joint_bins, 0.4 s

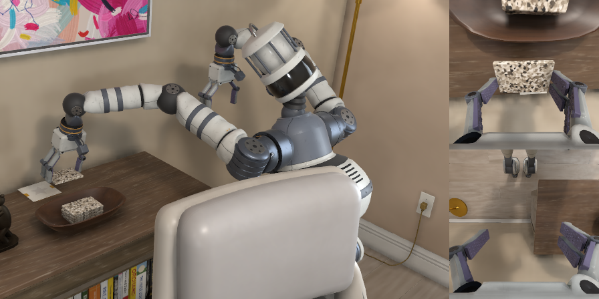R joints 155 6 91 83 129 99 -100, 342 31 249, 0 0 -100, 0 100 0, 120. L joints 137 2 -73 66 72 -74 -65, 515 502 84, 20 7 -98, 0 100 8, 94. Torso joints 356. Camera -831 1334 899, 60 -69 -41, -72 -68 9

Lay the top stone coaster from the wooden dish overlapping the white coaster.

129 128 128 128 128 128 128 255 94 152 133 40 126 132 188 188 127
